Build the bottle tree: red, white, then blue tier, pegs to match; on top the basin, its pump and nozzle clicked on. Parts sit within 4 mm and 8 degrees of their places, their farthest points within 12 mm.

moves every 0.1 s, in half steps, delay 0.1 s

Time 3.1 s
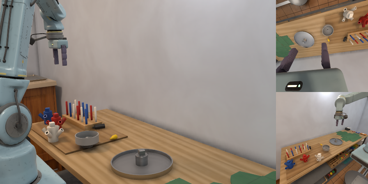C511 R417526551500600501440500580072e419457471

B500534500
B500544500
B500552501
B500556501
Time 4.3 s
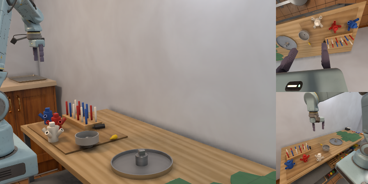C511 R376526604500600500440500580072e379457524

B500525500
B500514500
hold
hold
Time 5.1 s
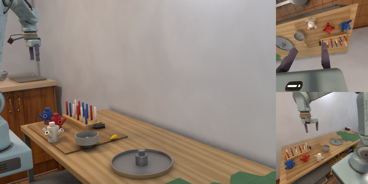C511 R369526613500600501440500580072e372457533

R498516513
R499538525500500500465
R509564536
R516584540500498500500
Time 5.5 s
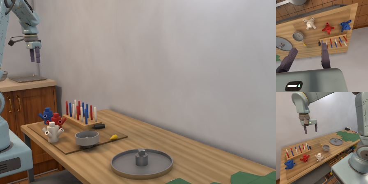C511 R369530616500600500440500580069e374458537

R522604546
R524614549
R524618549
R523616547500498500500
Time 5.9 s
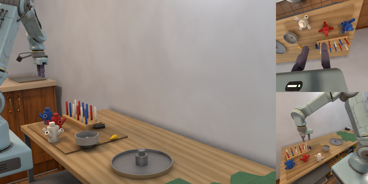C511 R374552626500600500439500579037e381466552

R523618547
R525620546
R520610539e527568566
R515594530501498499500
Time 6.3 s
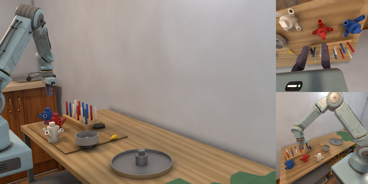C511 R379578636500600499438500579037e387480570

R510574519
R504546507
R501522501
R500508500
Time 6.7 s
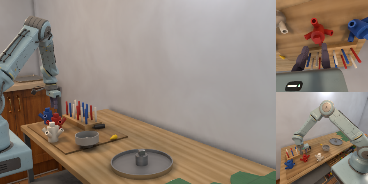C511 R381594640500600500437500578037e390490579

hold
hold
R500498500
hold
hold
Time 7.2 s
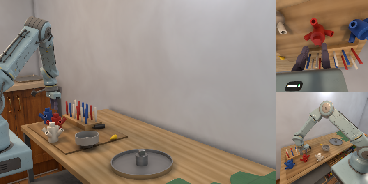C511 R381595640501600500437500578037e390491579

R501498499
hold
R500500500
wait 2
R504510502
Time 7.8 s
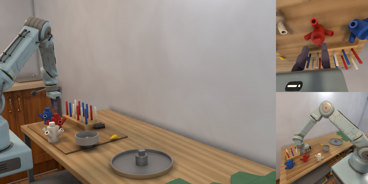C511 R381595640501600500437500578037e390491579

R508520506500502500500
R508530506
R504534504501502501500
R501534501
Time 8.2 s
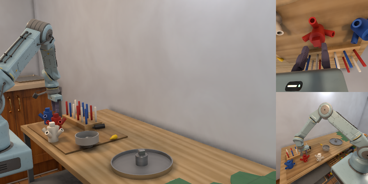C511 R383601641500600500438500579037e391495582

R503530497
R502524496
R503514497
R501506499
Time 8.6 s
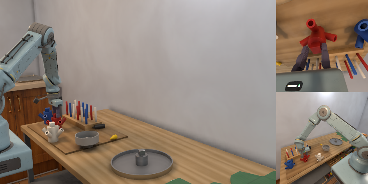C511 R383606641500600501438499579037e391497583

hold
R500500500500500500463
hold
hold
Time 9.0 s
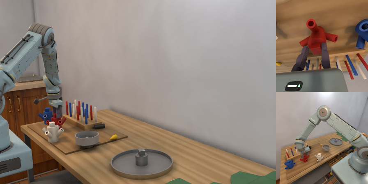C511 R383606641500600501438499579035e391497583

hold
hold
hold
hold
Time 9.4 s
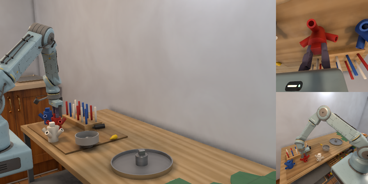C511 R383606640500600501438499579023e391497583

hold
R500486500
R504472496
R522460479
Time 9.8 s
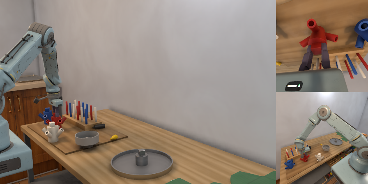C511 R383605640500600501439499579023e391497583

R543456461
R568458441
R579464427e548458435
R585468421
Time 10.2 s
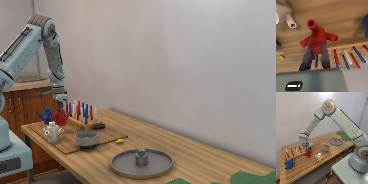C511 R394596630500600501438499579023e396488574

R591472418
R592476417
R588478418
R588480418
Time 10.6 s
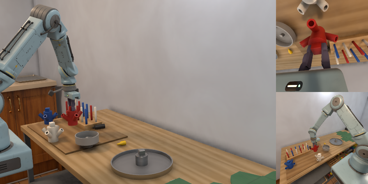C511 R414590612500600501438499579023e406480558

R589482420500502500500
R592484417
R588484418e535492433
R589486417e535496433
